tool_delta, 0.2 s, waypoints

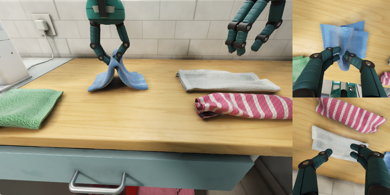R 243 58 317, 0 100 6, -94 2 -33, 45, tips 0 -31 145, 12 31 147, -12 31 147. L -99 102 366, -2 100 1, 100 2 7, 5, tips 0 12 145, 12 -9 147, -12 -10 147. Base. Head 0 33. Camera 1063, 0 54 84, 100 0 0

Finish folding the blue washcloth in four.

R500500501t500500500i500500500m500500500 L499499482500500506495t500487494i500511495m500510496
